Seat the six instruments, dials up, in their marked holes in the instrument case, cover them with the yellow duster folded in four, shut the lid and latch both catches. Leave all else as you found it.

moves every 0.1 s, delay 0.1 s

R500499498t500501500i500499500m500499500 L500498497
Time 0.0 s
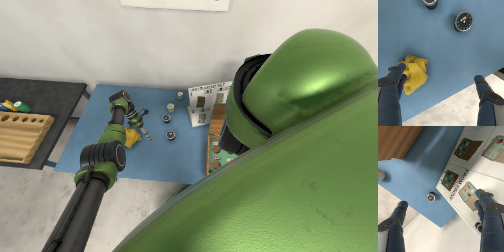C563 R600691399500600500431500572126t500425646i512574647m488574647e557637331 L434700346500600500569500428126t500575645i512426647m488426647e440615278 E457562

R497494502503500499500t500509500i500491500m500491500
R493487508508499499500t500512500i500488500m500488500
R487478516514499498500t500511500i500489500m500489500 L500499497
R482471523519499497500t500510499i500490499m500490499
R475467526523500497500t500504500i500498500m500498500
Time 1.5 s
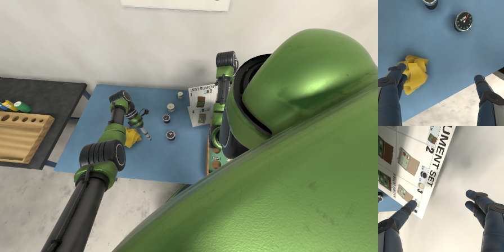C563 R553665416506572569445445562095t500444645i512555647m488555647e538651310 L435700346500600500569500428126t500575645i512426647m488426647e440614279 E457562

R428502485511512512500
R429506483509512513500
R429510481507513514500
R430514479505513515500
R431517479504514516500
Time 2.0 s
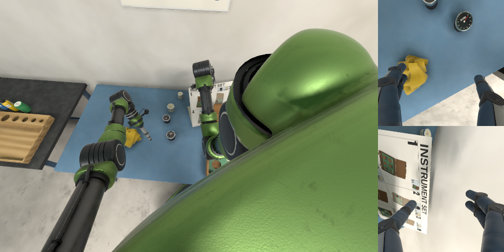C563 R526667411507564576465430562095t500443645i512555647m488555647e532653302 L435700346500600500569500428126t500575645i512426647m488426647e440614279 E457562

R434522478502514517500
R436526478500515518500
R439533476497516519500
R443538476494517520500
R450544474489518521500
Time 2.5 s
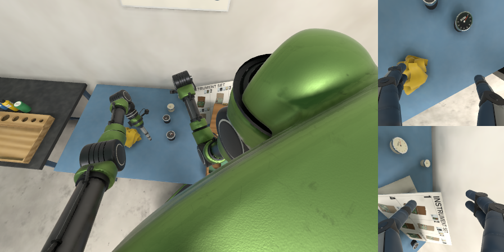C563 R497679401508566574501425566095t500443645i512555647m488555647e528654296 L435700346500600500569500428126t500575645i512426647m488426647e440614279 E457562

R457549472485519521500
R466550469481519520500
R474550466478518517500
R481547463477517515500
R485543460476516513500
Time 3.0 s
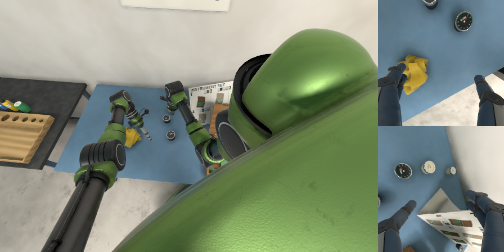C563 R483700388507585553537449578095t500443645i512555647m488555647e527654296 L435700346500600500569500428126t500575645i512426647m488426647e440614279 E457562

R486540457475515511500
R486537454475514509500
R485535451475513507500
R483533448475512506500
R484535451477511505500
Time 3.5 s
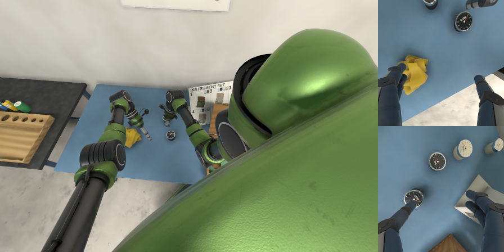C563 R478715371503597523556480580095t500443645i512555647m488555647e527654296 L435700346500600500569500428126t500575645i512426647m488426647e440614279 E457562

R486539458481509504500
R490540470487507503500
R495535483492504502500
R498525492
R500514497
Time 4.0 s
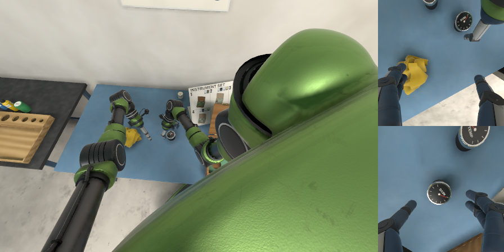C563 R473732357500600500565500576095t500443645i512555647m488555647e526654297 L435700346500600500569500428126t500575645i512426647m488426647e440614279 E457562

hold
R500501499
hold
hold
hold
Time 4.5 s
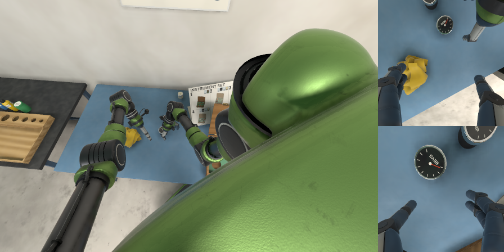C563 R473733357500600500566500575095t500443645i512555647m488555647e526654298 L435700346500600500569500428126t500575645i512426647m488426647e440614279 E457562

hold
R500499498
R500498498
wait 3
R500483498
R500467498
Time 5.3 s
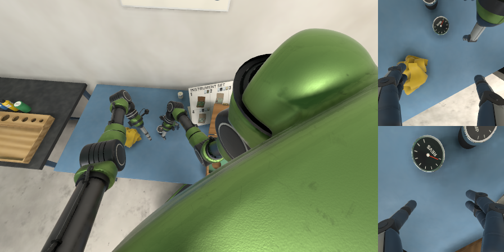C563 R473733357500600500566500576095t500443645i512555647m488555647e526654297 L435700346500600500569500428126t500575645i512426647m488426647e440614279 E457562

R500454498
R500454498
R500465498
hold
R500492499
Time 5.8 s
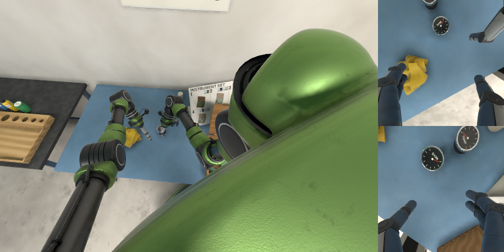C563 R473717357500600500566500575095t500443645i512555647m488555647e527654295 L435700346500600500569500428126t500575645i512426647m488426647e440614279 E457562

hold
hold
hold
hold
R489503505 L492506492502507503500
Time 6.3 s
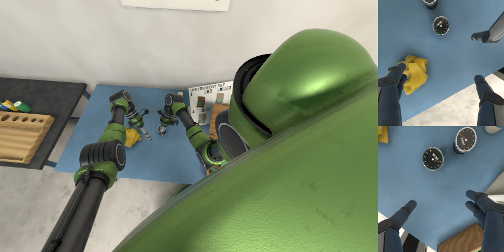C563 R473716357500600500566500576095t500443645i512555647m488555647e527654295 L435700346500600500569500428126t500575645i512426647m488426647e440614279 E457562

R477507513 L482515486505515506500
R462512522 L470526476507524510500
R454517527 L462532469508530512500
R457525525 L460534460507533513500
R466531520 L461532453506534513500
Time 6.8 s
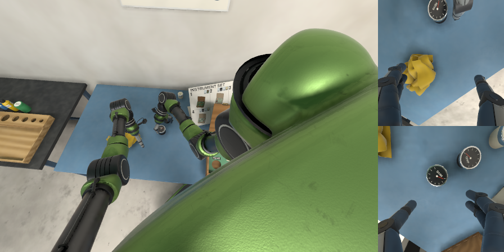C563 R461721364500600499566500575095t500443645i512555647m488555647e520651304 L425708339491599509546512412126t500575645i512426647m488426647e441626270 E457562

R480531511 L466528446504534512500
R491527504 L470523441502533510500
R498518500 L475517437500530508500
L479512434498528506500
R500503499 L482507432496526505500
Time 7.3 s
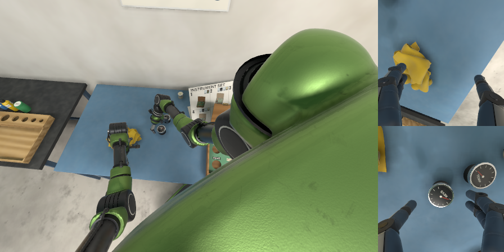C563 R454733368500600500566500576095t500443645i512555647m488555647e511645315 L411719314484597520496520402126t500575645i512426647m488426647e446648239 E457562

L484503432495525503500
R500500499 L486499432494525502500
L487495432492525501500
L488491432491525502500
L488488432490526502500
